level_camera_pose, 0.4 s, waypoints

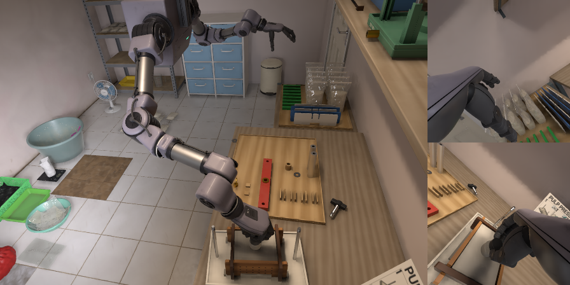R 60 722 492, 0 100 0, 100 0 -8, 24, tips 15 27 124, 22 65 125, 5 65 125, -12 43 56, -28 40 51. L 325 525 1507, 42 90 -9, -88 43 20, 96, tips 15 12 123, 26 -105 124, 5 -106 125, -16 -106 122, -40 -102 103. Base. Camera 872, -5 61 79, 100 8 0
R515680373500600500600500492024t500500500i500500500m500500500r500500500l500500500 L581631627542590491412543520096t500500500i500500500m500500500r500500500l500500500 B500500500

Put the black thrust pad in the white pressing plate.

R516684373498600500600502492008t501508498i500496499m500495498
